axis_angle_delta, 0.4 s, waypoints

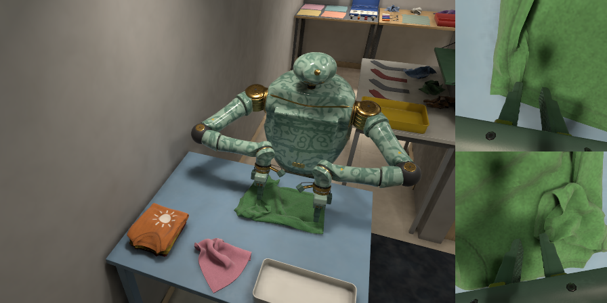R 400 -120 34, 23 2 -97, 97 9 23, 24. L 440 131 31, 22 2 -98, -97 -10 -22, 24. Base. Camera 1438 135 1072, -75 -29 -60, -35 94 -2

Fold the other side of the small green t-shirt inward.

right position: -1.7 -0.2 0.9; rotation: -0.08 1.00 -0.01 8.0; gripper: 2.8
left position: -1.7 -0.1 1.0; rotation: -0.08 1.00 0.01 8.0; gripper: 2.8
base: 0.0 0.0 0.0
